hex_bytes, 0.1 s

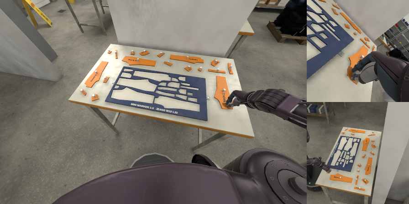R 380 468 283, 0 100 0, 19 0 98, 6, tips 13 27 106, 20 43 106, 5 48 106, -8 34 51, -18 33 47. Base. Camera 1345, 0 85 53, 100 0 0

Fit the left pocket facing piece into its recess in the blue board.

82F8367FF7FF7F572BFFF800800800800800800800800800800800800800800800800800800
